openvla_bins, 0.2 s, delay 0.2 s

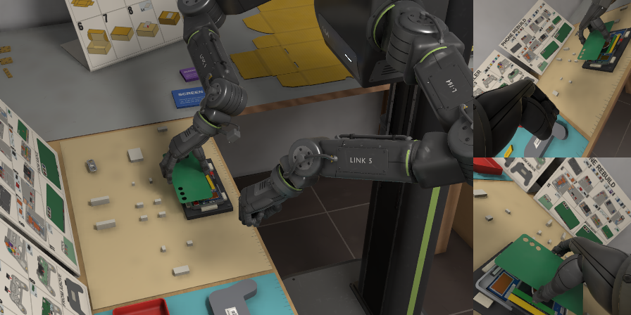R -111 38 1636, 0 80 60, -96 18 -24, 68, tips 13 -3 105, 20 79 105, 5 77 105, -8 36 47, -18 35 42. L 38 124 1406, 0 79 62, 100 5 -7, 0, tips 18 -37 67, 14 -41 105, 5 -37 63, -9 -33 56, -19 -32 50. Base. Camera 1084, 0 -79 -61

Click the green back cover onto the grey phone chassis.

129 131 131 128 128 128 167 128 128 128 128 128 128 128 128 128 128 128 128 128 128 128 128 128 128 128 128 128 0 128 128 128 128 128 128 128 128 128 128 128 128 128 128 128 128 128 128
